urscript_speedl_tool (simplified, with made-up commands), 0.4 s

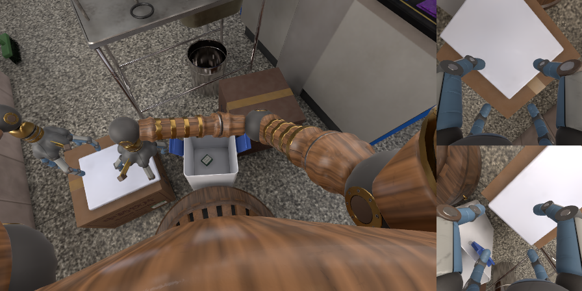R -301 769 273, -15 99 6, -47 -12 87, 139, tips 0 -80 179, 79 0 179, -1 79 179, -80 0 179. L -578 775 285, 19 98 -6, 42 -14 -90, 139, tips 0 80 179, 79 0 179, 0 -79 179, -79 0 179. Camera 1233, 0 92 40, 100 0 0

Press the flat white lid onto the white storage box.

right: speedl(in_tool([0.104, -0.010, 0.015, -0.04, 0.05, 0.13]), a=5)
right: rq_move(73)
right: set_thumb([0.000, 0.000, 0.000])
right: set_index([0.000, 0.000, 0.000])
right: set_middle([0.000, 0.000, 0.000])
right: set_ring([0.000, 0.000, 0.000])
left: speedl(in_tool([0.000, 0.000, 0.000, 0.00, 0.00, 0.00]), a=5)
left: rq_move(73)
left: set_thumb([0.000, 0.000, 0.000])
left: set_index([0.000, 0.000, 0.000])
left: set_middle([0.000, 0.000, 0.000])
left: set_ring([0.000, 0.000, 0.000])
